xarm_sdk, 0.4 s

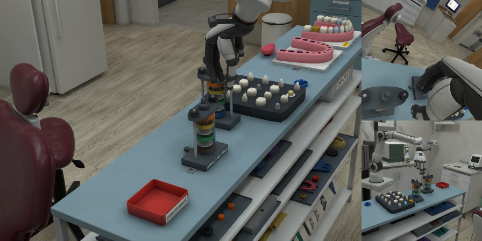R 650 -52 216, -3 3 -100, 56 -83 -4, 41, tips 21 35 176, 34 98 178, 9 98 178, -14 57 94, -30 56 84. Base. Camera 558 1311 802, 14 -88 -46, -99 -13 -5
arm.set_servo_cartesian([649.8, -52.4, 216.4, -177.6, 0.2, 33.8])
arm.set_gripper_position(259)
arm.move_thumb(21.1, 35.1, 176.4)
arm.move_index(34.1, 97.8, 178.1)
arm.move_middle(8.6, 98.0, 178.3)
arm.move_ring(-14.1, 57.1, 93.8)
arm.move_little(-30.5, 55.6, 84.4)
base.move(0.0, 0.0, 0.0)

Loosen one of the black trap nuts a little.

arm.set_servo_cartesian([678.1, -35.0, 205.6, -179.8, 0.1, 20.9])
arm.move_thumb(21.3, 35.1, 176.5)
arm.move_index(34.1, 98.0, 178.2)
arm.move_middle(8.5, 98.2, 178.4)
arm.move_little(-29.7, 55.4, 83.8)
